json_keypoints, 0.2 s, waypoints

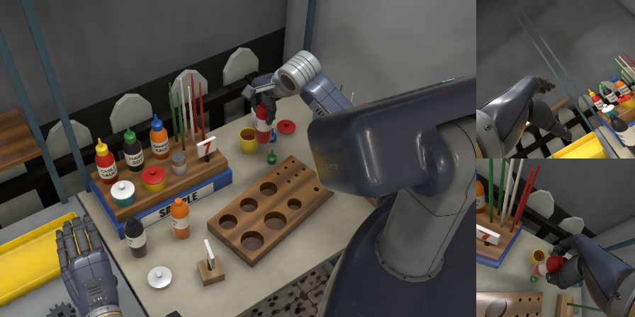R 506 -456 181, 0 -1 -100, 88 -48 1, 35, tips 15 21 124, 24 70 125, 6 71 125, -10 42 56, -22 42 51. L 508 80 254, 75 -43 -50, -43 25 -87, 96, tips 15 12 123, 21 -106 124, 4 -106 125, -13 -107 122, -28 -104 102. Base. Camera 2 336 1070, 39 -54 -75, -81 -59 0
{"right": {"points": [505.1, -454.8, 300.7, 481.6, -443.0, 180.5, 529.6, -469.0, 180.9], "thumb": [15.1, 20.8, 124.3], "index": [23.6, 69.9, 125.4], "middle": [6.3, 70.8, 125.2], "ring": [-10.1, 42.3, 56.1], "little": [-22.0, 41.7, 51.0]}, "left": {"points": [417.7, 132.0, 314.2, 482.7, 94.4, 204.1, 532.7, 65.4, 304.7], "thumb": [15.0, 12.0, 123.1], "index": [21.1, -105.7, 124.2], "middle": [4.0, -106.3, 125.3], "ring": [-12.5, -106.9, 121.6], "little": [-28.1, -104.4, 102.2]}, "base": [0.0, 0.0, 0.000]}

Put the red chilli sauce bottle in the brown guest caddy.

{"right": {"points": [493.6, -406.3, 304.3, 474.9, -400.5, 184.2, 512.8, -413.5, 184.3], "thumb": [17.1, 43.0, 119.1], "index": [22.7, 58.6, 122.6], "middle": [5.9, 59.2, 121.2], "ring": [-10.7, 42.8, 55.6], "little": [-21.5, 41.4, 51.3]}, "left": {"points": [417.8, 132.0, 314.5, 482.8, 94.4, 204.4, 532.8, 65.3, 305.0], "middle": [4.0, -106.2, 125.3]}, "base": [-0.1, -0.1, 0.000]}
